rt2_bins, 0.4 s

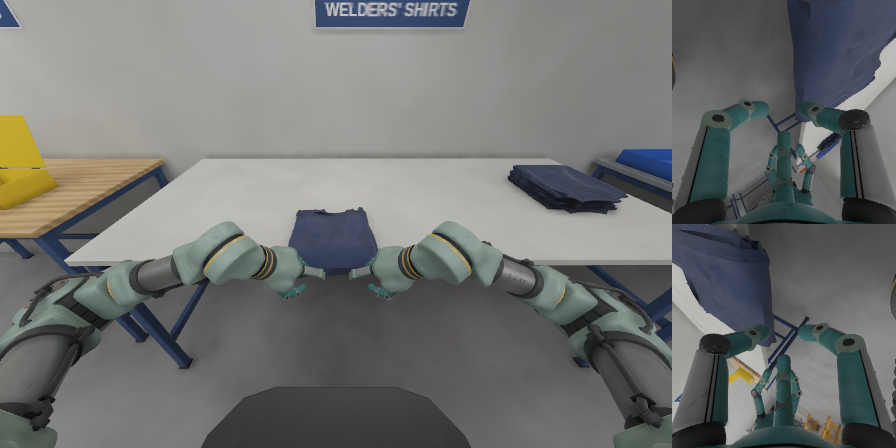R 476 -73 78, 47 42 -77, -87 39 -31, 39, tips 0 -28 147, 24 14 147, -24 14 147. L 475 69 79, 47 -42 -77, 86 40 31, 39, tips 0 28 146, 24 -14 146, -24 -14 146. Base. Head 0 36. Camera 113 0 496, 81 0 -59, 0 -100 0

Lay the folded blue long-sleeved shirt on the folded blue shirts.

0 134 130 122 162 91 132 184 128 128 128 128 128 128 128 128 128 133 126 122 94 91 124 185 128 128 128 128 128 128 128 128 128 128 128 128 128 128
